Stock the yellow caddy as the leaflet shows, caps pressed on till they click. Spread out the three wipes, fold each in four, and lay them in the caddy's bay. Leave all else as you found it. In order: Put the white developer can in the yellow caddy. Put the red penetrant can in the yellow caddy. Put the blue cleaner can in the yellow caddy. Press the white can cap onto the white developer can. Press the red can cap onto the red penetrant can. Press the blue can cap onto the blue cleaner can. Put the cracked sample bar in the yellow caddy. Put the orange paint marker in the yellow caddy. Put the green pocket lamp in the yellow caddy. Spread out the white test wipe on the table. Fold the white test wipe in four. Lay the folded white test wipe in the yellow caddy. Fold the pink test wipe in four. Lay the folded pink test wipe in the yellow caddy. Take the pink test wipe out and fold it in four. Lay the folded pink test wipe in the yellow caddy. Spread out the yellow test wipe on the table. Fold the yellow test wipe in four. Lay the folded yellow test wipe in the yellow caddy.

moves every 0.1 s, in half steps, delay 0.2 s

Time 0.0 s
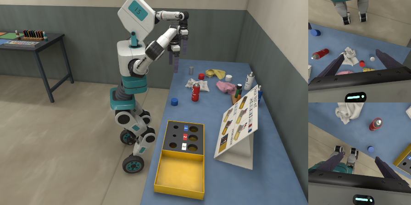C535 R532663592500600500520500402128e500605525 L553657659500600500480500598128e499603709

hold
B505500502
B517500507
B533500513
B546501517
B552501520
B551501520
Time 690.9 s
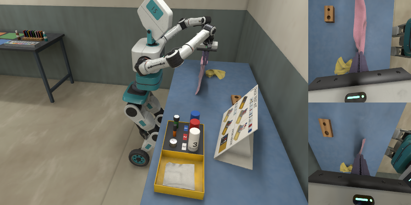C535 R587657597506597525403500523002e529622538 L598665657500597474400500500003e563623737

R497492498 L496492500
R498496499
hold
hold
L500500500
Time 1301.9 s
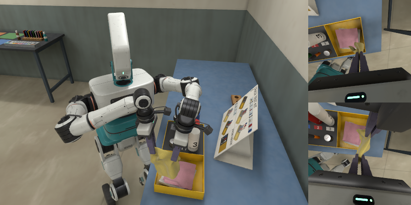C535 R499672408513599497478500402011e421634401 L520672398485599503478500402004e542628466

hold
R501500498 L501500498
R502502492497500501500 L504502493497500501500
R506506485496500500500 L507506488496500500500
R512510472493498500500 L515510479493498500500
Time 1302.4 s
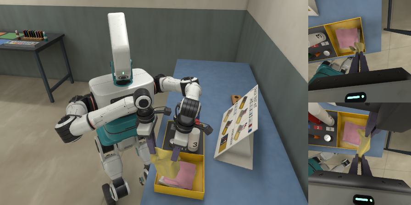C535 R499673407513599496478499402011e421634401 L520673397484599503478499402004e542628466

R516514461490498501500 L518514469490496501500
R520516454487498502500 L522516462487496502500
R522516450485496503500 L524516459485498503500
R520516449485496503500 L526516460485498503500
R520516449486498501500 L523516460487498502500
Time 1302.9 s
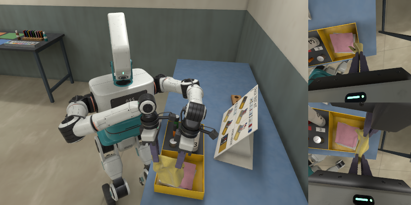C535 R504676397511598487481489402011e425634401 L525676389483598493480489403004e543631466

R519518451487498499500 L522520462487498502500
R518520457488498500500 L520522465487498502500
R518526464489498503500 L520524470488498500500
R516528468490500501500 L517528475490498501500
R514530471491500499500 L515530479490498501500
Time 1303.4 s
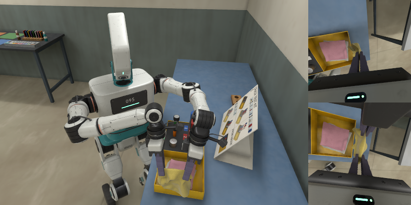C535 R509682384510597476483478404011e429636402 L531682379482597481482478404004e545635465

R515530474491500499500 L514530480490500501500
R513530478490500501500 L515530483493500500500
R511532481493500500500 L512530488493500500500
R508532491496500500500 L508530493495500501500
R505530499497500501500 L506530501
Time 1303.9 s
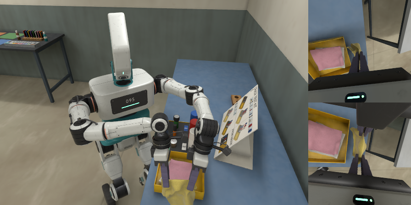C535 R513691377510594469483470406011e432640403 L535691374481595474483471406004e549640466

R504526505 L503528506
R502522508 L502522508
R500514507 L501514505
R499508502 L501508503
R500504500
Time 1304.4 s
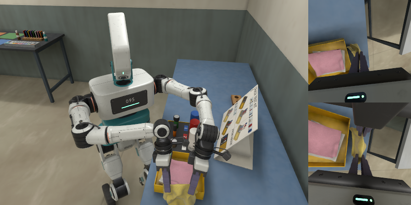C535 R514697378509594467483469406011e433643402 L536697375480594473483469406004e554643468

R500502500 L500502500
hold
hold
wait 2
R500502507 L500502507
R501506514503500499500 L503506515503500499500
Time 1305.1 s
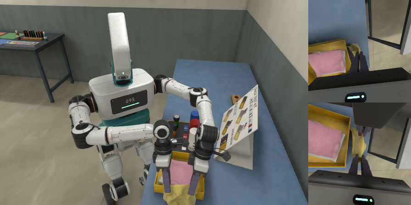C535 R514698378509594467483469406011e433643402 L536698375480594473483470406004e554643468

R503508523505500499500 L505508524504500500500
R504510528507500500500 L503510527507500500500
R504514533507500500500 L505512531507500500500
R504514533508500498500 L504512533507500500500
R505512531508500498500 L504514533507500500500
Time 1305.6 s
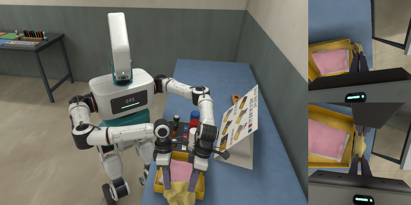C535 R514700385510595472483474405011e433644402 L537700382481596477483474405004e558643471

R505514531509500501500 L505514531508500498500
R504516533509500501500 L505516531510500499500
R505518531507500500500 L504518533509500501500
R503516530506500497500 L502518532507500500500
R503516530508500498500 L504516528507500500500
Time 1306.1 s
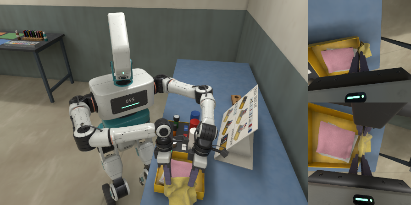C535 R516704393511597479482481403011e434647402 L538704390482597484482481403004e562644475

R503516527507500500500 L503516527507500500500
R505516526507500500500 L503516527507500500500
R505514524505500499500 L505514524507500500500
R502512520505500499500 L504512521505500499500
R501510514504500500500 L503510515504500498500
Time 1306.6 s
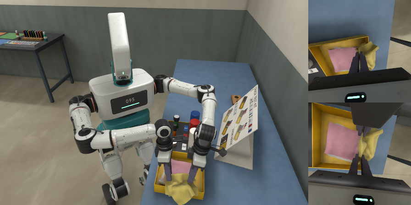C535 R517709401512598485482487402011e434650402 L539709398483598491482487402004e566645478

R501506510 L501506510503500499500
hold
hold
hold
hold
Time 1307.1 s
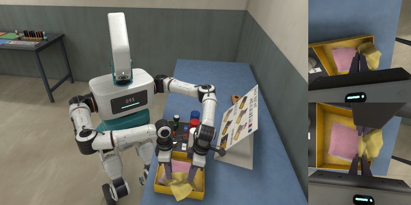C535 R517710403512598487482489402011e435651402 L540710400483598493482490402004e566645479

hold
hold
hold
hold
R500502504 L501502505
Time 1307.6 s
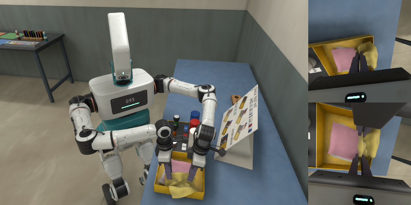C535 R517710403512598487482489402011e435651402 L540710400483598493482490402004e566645479

R501504510 L501502510
R503504515 L503502515
R503504518 L503504518
R502504520 L502504520
R502504520 L502504520
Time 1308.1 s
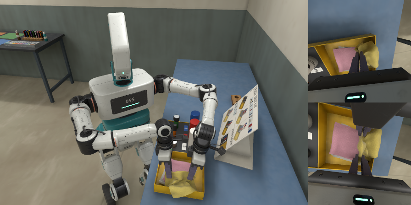C535 R517711406512598487482489402011e435651402 L540711403483598492482489402004e569645481

R502504520 L502504520
R502504520 L502506520
R503506518 L504506516
R503508515 L503506515499500502500
R502508513 L501508514
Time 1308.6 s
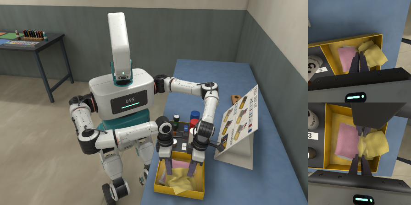C535 R518712412512598487482489402011e437651403 L541712408483598492482489402004e572646486

R502506513498500499500 L502508513497500501500
R501506510 L501506510
R502504508 L500504507
hold
hold
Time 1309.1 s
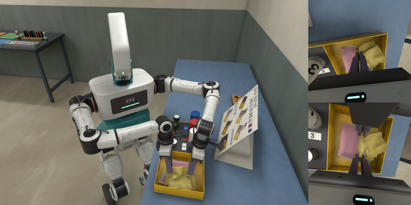C535 R518714415512598486482488402011e438652403 L541714412483598491482488402004e575647490

hold
R500500504 L501500503
R500500507502500501500 L500500507503500499500
R501500510504500500500 L501500510505500499500
R502500513505500499500 L502500513505500499500
R502500513505500499500 L503500515507500500500
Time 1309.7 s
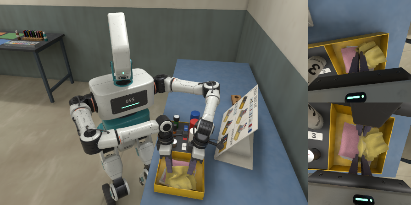C535 R519714416512598487482489402011e438652403 L541714413483598492482489402004e575646490

R502500513507500500500 L503498515507500500500
R501500510 L501500510
R500500507503500499500 L500500504503500499500
L501500503
hold
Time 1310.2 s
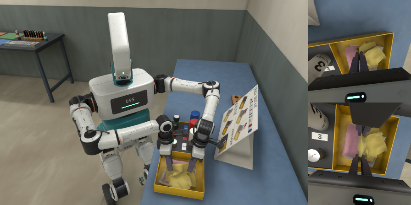C535 R519714419513599492482494402011e438653403 L542714416484599497482494402004e575646490

hold
R500504500502500501510 L500504500500500500511
R501506503503500499511 L501506503503500499518
R501506503503500499500 L501506503505500499500
R501502503505500499519 L500502504505500499526
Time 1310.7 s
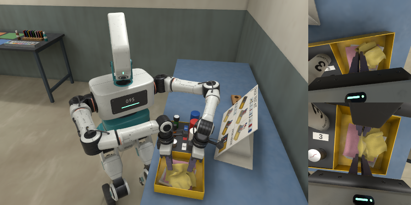C535 R519715420513599493482496402011e438654403 L542715416484599498482495402004e574646489

R500500507510500499500 L500500507507500500500
R501498510510500499526 L501498510510500499507
R503494511510500499500 L500494512513500498500
R502490513511500497527 L503488511513498498505
R500484512511500497500 L503484511510500499500
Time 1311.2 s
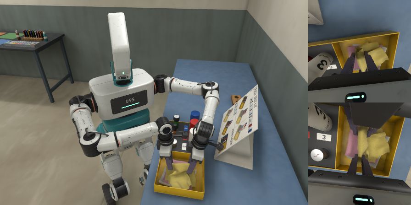C535 R519714422514599501482504402036e437655403 L542714419485599507482504402037e572646486

R501480510510500499500 L500482512510500499500
R502476508509500501500 L501476510508500498500
R501470510507500500500 L502470508505500499500
R500466507 L500466507504500500500
R501466503503500499500 L501464503
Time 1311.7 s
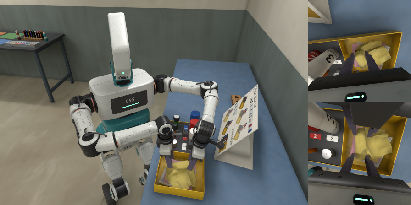C535 R520708424515598510482513402043e437654402 L542708421486598515482512402042e570643484

R499466497 L500466496503500499500
R499468495 L499468495
R499480495 L498480496
hold
hold
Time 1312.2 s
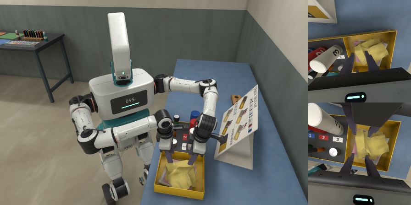C535 R519700424516598511482514403043e437651403 L542700421486598517482514403042e568639483

hold
R500502493497498501500 L501502494497498501500e499492502
R501504487497496501500 L504506486496496500500e498496499
R500506479496494500500 L503508479496494500500
R499508474493492500500 L503508474493494500500
R499510469493492500500 L504508473493494500500
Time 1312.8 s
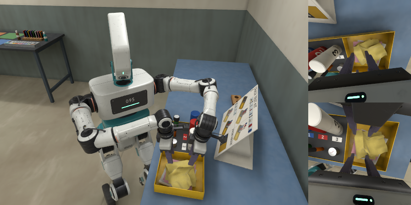C535 R520700422515598510484513402043e437650403 L543701419486598514484512402042e568639482

R500510472493492500500 L504508473493492500500
R500510472493494500500 L503510471493492500500
R500508472493494500500 L505508475493492500500
R499504478496494500500 L504506481494494499500
R500502488496496500500 L503504488496496500500
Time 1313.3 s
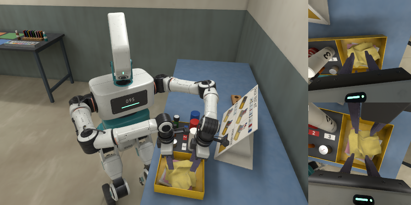C535 R519703414514599505491506401043e437651403 L544703411485599507491506401042e567641480

R499502495 L501502494
hold
hold
hold
R506504494499502497460 L500504496500500500460
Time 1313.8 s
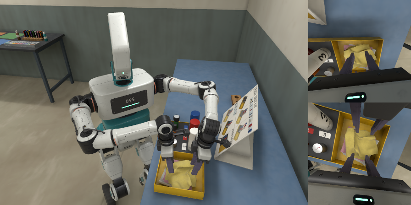C535 R519704412514599502494503400043e436651402 L544704409485599504494503400042e567641480

R513506489499502497460 L502508492499500502460
R516510484499502495460 L503512488500500504460
R520512482497504494468 L504512486499500506500
R519512479497504494500 L505514484497500505476
R520510482497504494500 L505514484497500505500
R521512480498504492500 L505514484499500506500
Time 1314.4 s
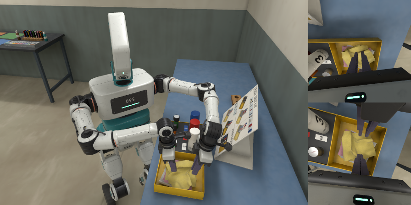C535 R523706408518598500491502400000e437652403 L545706406481598504493502400000e565644478

R521512480498504492500 L504514486
R520512482497504494500 L504514486498500503500
R518512485497504494500 L503514488497500505500
R516514488 L502518492
R511516493499502497500 L500522496
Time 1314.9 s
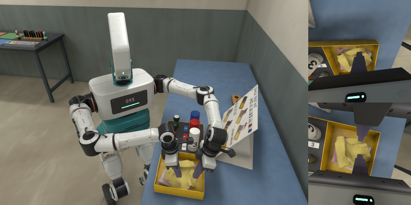C535 R529709403524597497488500401000e438655403 L546710402477597502493501400000e564647476

R509516496 L501522498
R508516498499500497500 L500522500
R508514498 L500520500
R504514498 L500518500
R503510499 L500516500
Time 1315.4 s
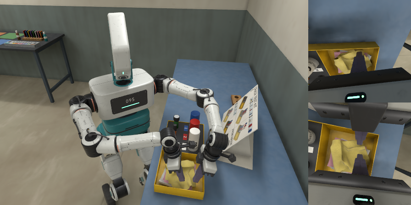C535 R532714401527596496487500401000e439657403 L546716401476597502493500400000e564650475

R500508500 L500514500
R500508500 L500514500
R500508500 L500514500
L500510500
R500502500 L500506500
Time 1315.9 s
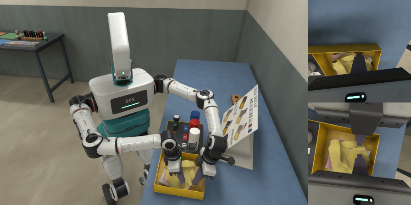C535 R532716401527596496487500401000e439658403 L546720401476597502493500400000e564652475

R500502500
hold
hold
hold
R500502500 L500500500
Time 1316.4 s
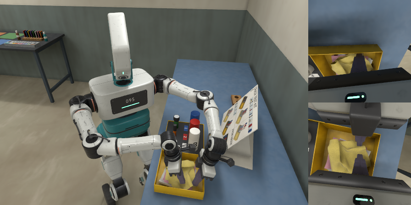C535 R532717401527596496487500401000e439658403 L546721401476597502493500400000e564652475

R500506500 L500502500
R500510500
R500510500 L500504500
R498508499
R498506499
R500504500
